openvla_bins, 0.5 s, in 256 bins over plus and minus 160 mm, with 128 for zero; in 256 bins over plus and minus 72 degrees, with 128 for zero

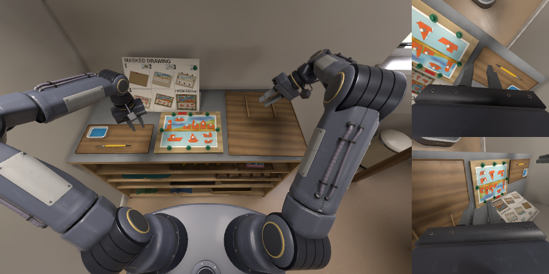R 246 -150 699, -64 43 63, -76 -36 -54, 28. L -288 -46 703, 0 55 83, -88 40 -27, 28. Base. Head 0 56. Camera 767, 0 -56 -83

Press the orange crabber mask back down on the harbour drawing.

128 128 128 128 128 128 64 98 149 59 128 153 166 65 128 128 128 128 128
